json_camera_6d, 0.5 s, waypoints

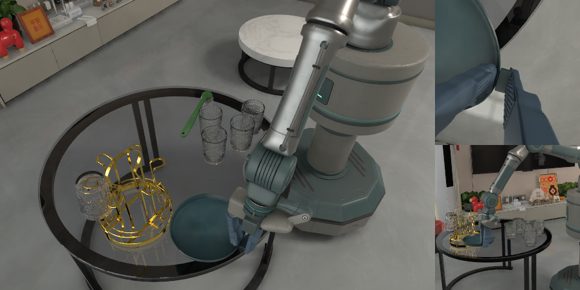R 69 231 758, -12 76 63, 88 37 -28, 17. Camera 789, 1 -70 -71
{"arm": {"position": [0.069, 0.231, 0.758], "rotation": [0.453, -0.528, 0.719, 0.884, 0.371, -0.284], "gripper": 0.017}}

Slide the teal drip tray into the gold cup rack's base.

{"arm": {"position": [0.033, 0.303, 0.754], "rotation": [0.560, -0.474, 0.679, 0.817, 0.454, -0.357], "gripper": 0.000}}
